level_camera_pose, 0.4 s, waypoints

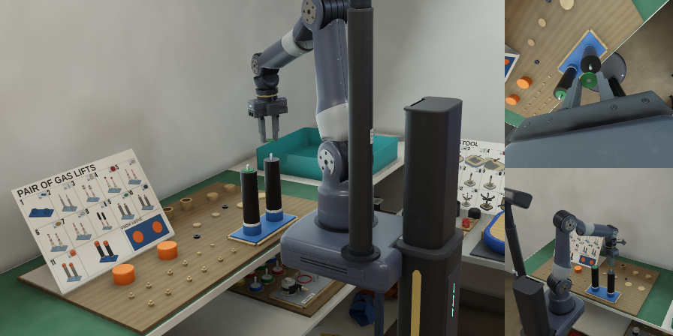R 24 473 1726, 0 100 0, 91 0 42, 30. Base. Camera 1589, -2 31 95, 100 6 0
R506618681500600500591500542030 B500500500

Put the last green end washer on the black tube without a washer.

R507619683500600500592500540000
